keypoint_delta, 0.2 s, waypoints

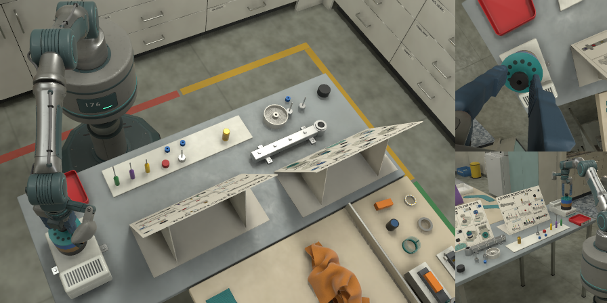R -327 1260 464, 1 100 0, 98 0 -19, 44. Base. Camera 1444, 8 86 50, 100 -9 0

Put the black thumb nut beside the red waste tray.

R496500491513500527483500469 B500500500
